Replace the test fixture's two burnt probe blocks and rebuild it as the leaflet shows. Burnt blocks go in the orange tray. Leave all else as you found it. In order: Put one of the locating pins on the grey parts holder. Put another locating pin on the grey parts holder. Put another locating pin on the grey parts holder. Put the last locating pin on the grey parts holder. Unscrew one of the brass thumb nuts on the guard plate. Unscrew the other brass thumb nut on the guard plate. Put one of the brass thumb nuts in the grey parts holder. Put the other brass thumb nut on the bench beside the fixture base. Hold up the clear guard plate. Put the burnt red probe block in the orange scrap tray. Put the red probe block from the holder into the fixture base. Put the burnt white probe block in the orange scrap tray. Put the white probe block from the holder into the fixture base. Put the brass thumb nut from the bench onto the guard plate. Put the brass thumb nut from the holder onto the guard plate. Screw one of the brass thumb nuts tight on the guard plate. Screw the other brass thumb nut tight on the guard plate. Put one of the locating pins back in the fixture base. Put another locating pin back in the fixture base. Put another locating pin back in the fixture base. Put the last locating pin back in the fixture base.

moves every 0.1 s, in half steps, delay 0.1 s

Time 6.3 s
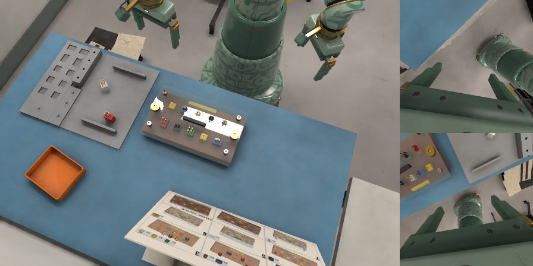C567 R467666390500600500417500555110e453589458 L579676373499600502476498597110e626600422

L597480436496520498500e543450467
L571482455497512499500e531464479
L542488472497506499500e519478489
L517494490
hold
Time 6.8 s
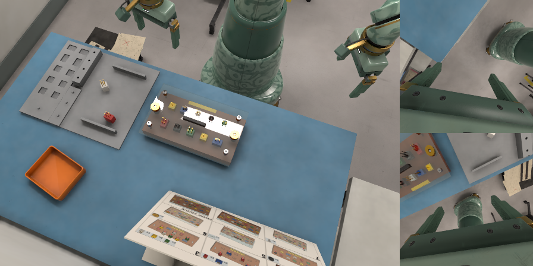C567 R467666390500600500417500555110e453589458 L598672360500600500489500599110e636588414

hold
hold
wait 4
R501498502e497506502 Le504504500
Re494508501
hold
